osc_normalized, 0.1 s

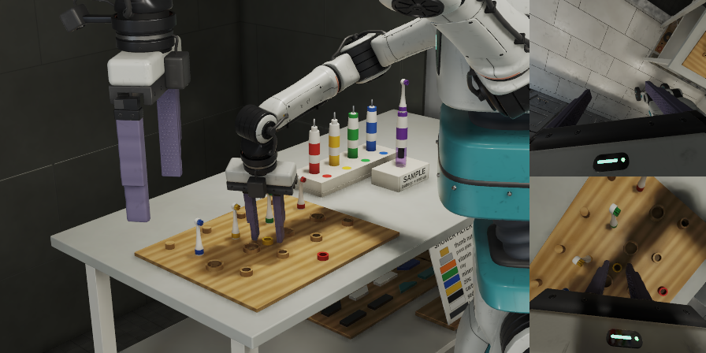R 457 -240 29, -2 -26 -97, -100 10 0, 40. L 471 422 392, 0 0 -100, 0 -100 0, 128. Base. Camera 178 1340 769, 16 -92 -36, -99 -17 -2

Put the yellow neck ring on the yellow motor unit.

[-0.002, 0.001, -0.003, 0.000, 0.000, 0.000, 0.37, 0.000, 0.000, 0.000, 0.000, 0.000, 0.000, -1.00, 0.000, 0.000, 0.000]
